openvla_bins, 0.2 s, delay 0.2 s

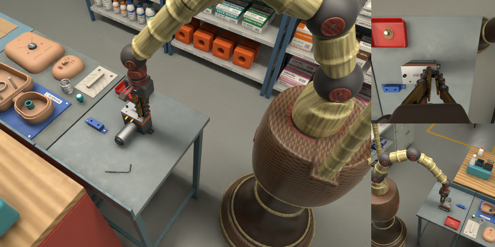R -159 -45 1148, 0 58 81, 86 41 -30, 8. Base. Camera 1017, -1 -58 -81

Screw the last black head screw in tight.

128 130 127 127 175 195 45 128 128 128
